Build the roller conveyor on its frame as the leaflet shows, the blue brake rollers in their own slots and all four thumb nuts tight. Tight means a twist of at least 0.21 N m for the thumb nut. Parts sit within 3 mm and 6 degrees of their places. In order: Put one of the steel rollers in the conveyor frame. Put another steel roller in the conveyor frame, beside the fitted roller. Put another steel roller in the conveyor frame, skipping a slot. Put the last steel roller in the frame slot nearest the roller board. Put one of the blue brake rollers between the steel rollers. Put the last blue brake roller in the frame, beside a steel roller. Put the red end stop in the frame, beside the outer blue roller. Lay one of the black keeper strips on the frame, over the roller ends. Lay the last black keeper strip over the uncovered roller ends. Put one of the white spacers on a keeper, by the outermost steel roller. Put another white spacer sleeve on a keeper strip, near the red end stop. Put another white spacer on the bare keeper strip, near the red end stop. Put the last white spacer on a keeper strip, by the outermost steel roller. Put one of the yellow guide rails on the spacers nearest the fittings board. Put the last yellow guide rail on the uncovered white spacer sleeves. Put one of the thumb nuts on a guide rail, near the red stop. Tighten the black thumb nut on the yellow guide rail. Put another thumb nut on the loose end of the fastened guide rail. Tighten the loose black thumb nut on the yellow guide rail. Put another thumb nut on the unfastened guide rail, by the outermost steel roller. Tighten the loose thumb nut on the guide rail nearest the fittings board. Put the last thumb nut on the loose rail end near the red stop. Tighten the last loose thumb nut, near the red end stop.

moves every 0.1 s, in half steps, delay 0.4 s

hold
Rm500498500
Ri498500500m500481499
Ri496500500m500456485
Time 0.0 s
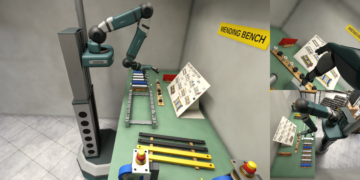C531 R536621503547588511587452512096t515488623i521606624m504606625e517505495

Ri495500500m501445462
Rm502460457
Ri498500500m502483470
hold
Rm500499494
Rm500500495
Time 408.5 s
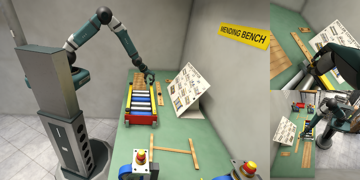C531 R532635499504600501596496527023t517521624i515574625m506543574e455512473

R564498500500502500500
R549502528499496499500i500499500
R507502543500492500500
R487498551501490499500
R487498553501490499500t507503500
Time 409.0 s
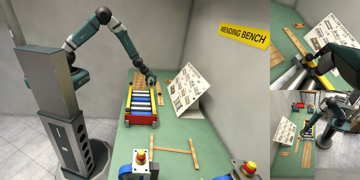C531 R538634490503600501598497520024t515520624i515574626m506543574e456512469

R464500529t508507500
R436500494t506508500
R453498468500504500500t501502500
R495498457500508500500t499500500
R514502451500510500500t498499500
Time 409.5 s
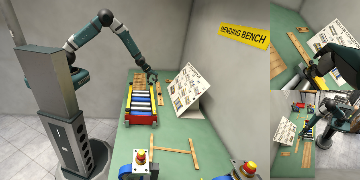C531 R540635501503600501596497527028t514516624i515574625m506543574e458515473

R511502445500510500500
R533498465500508500500i499493499
R564498500
R549502528499496501500i500499500
R507502543499492501500
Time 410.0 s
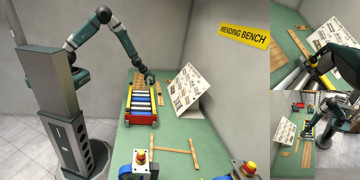C531 R534635493504600501597496523026t516520624i515579626m506543574e455511471

R486498552500490500500
R487498553501490499500t507503500
R464500529t508506500
R436500494t506508500
R453498468500504500500t501502500
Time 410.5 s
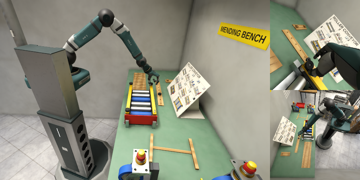C531 R541635496502600501597497524028t509516624i515574625m506543574e458515471

R495498457500508500500t499500500
R514502451500510500500t498499500
R510502444500510500500
R533500465500508500500i499493499
R564500500
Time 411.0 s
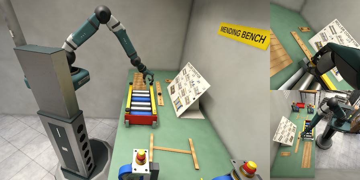C531 R532634498504600501596496526025t517521624i516577626m506543574e454511473

R549502528499496501500i500499500
R507500543499492501500
R487496551500490500500
R487498553501492499500t506503500
R465500530501494499500t508506500
